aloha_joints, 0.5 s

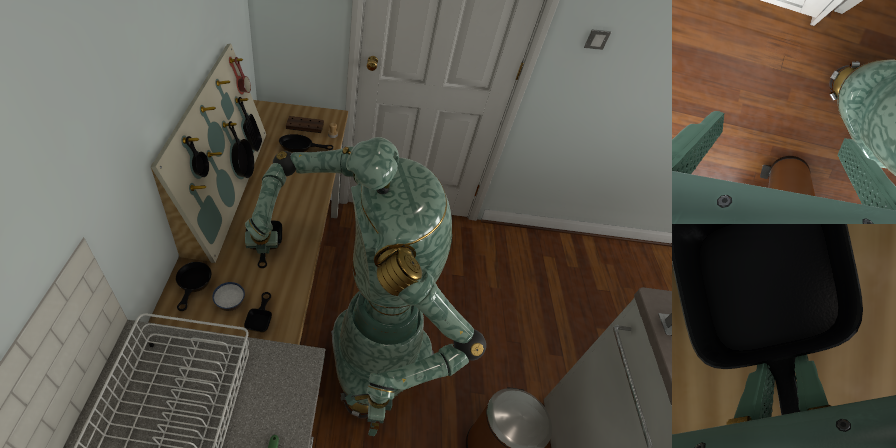R joints 86 25 -92 98 116 -125 32, 476 -140 835, -1 -29 -96, -100 7 -1, 19. L joints -42 25 34 125 72 -99 6, 159 457 696, 2 -1 -100, -24 -97 0, 110. Torso joints 267. Base. Camera 420 1010 2218, -12 -67 -73, -99 14 4
[-0.740, 0.430, 0.598, 2.176, 1.263, -1.728, 0.100, 1.00, 1.509, 0.439, -1.604, 1.715, 2.020, -2.178, 0.556, 0.18, 0.267, 0.000, 0.000, 0.000]

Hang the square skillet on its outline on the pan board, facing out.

[-0.739, 0.429, 0.597, 2.174, 1.261, -1.725, 0.098, 1.00, 1.565, 0.617, -1.494, 1.788, 2.083, -2.048, 0.663, 0.00, 0.267, 0.000, 0.000, 0.000]
